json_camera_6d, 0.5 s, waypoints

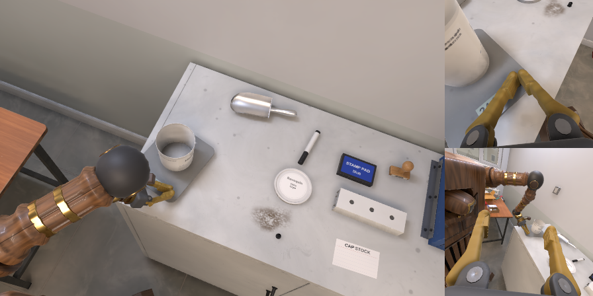R 16 357 599, -67 -66 34, 74 -59 33, 100. L -153 125 1075, 72 12 68, 37 76 -53, 0. Camera 1064, 8 -44 -89
{"right": {"position": [0.016, 0.357, 0.599], "rotation": [0.016, -0.471, -0.882, 0.739, -0.589, 0.328], "gripper": 0.100}, "left": {"position": [-0.153, 0.125, 1.075], "rotation": [0.581, -0.639, -0.504, 0.373, 0.760, -0.532], "gripper": 0.000}}

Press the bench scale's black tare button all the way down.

{"right": {"position": [0.016, 0.356, 0.600], "rotation": [0.016, -0.472, -0.882, 0.740, -0.588, 0.328], "gripper": 0.100}, "left": {"position": [-0.117, 0.124, 1.041], "rotation": [0.610, -0.582, -0.538, 0.284, 0.794, -0.537], "gripper": 0.014}}
